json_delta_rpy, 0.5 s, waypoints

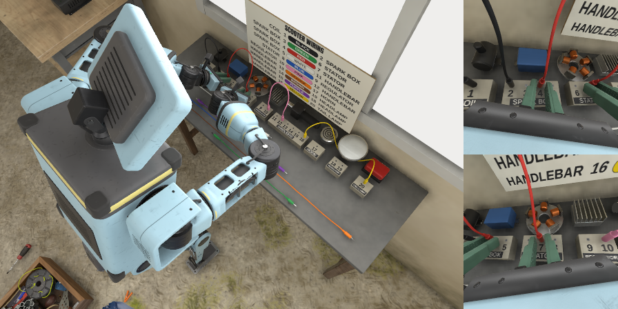R 602 52 49, 75 15 -64, 20 -98 1, 18. L 603 165 48, 75 -14 -65, -19 -98 -1, 18. Base. Camera 80 -540 1189, 23 35 -91, 70 -71 -10

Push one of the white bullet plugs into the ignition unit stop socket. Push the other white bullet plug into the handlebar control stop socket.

{"right": {"position": {"x": -42.5, "y": -14.0, "z": 40.0}, "rotation": {"roll": -0.2, "pitch": -0.5, "yaw": -0.1}}, "left": {"position": {"x": -49.5, "y": 7.3, "z": 40.0}, "rotation": {"roll": 0.1, "pitch": 0.0, "yaw": 0.4}}, "base": {"forward": 0.0, "left": -0.1, "turn_left": 0.0}}
